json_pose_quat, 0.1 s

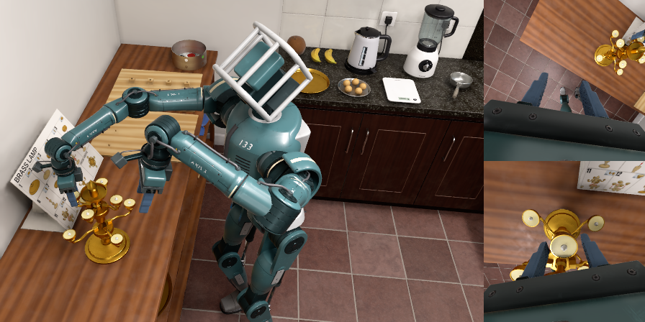R 621 -196 265, -2 0 -100, -22 -98 0, 55. L 469 191 578, 30 -6 -95, -21 -98 -1, 55. Base. Camera 608 947 1407, -35 -64 -68, -90 44 4
{"right": {"position": [0.621, -0.196, 0.265], "rotation": [0.001, -0.994, 0.109, 0.009], "gripper": 0.055}, "left": {"position": [0.469, 0.191, 0.578], "rotation": [0.014, 0.983, -0.104, 0.153], "gripper": 0.055}, "base": [0.000, 0.000, 0.000]}

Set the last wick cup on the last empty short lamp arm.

{"right": {"position": [0.616, -0.209, 0.299]}, "left": {"position": [0.469, 0.192, 0.578]}}
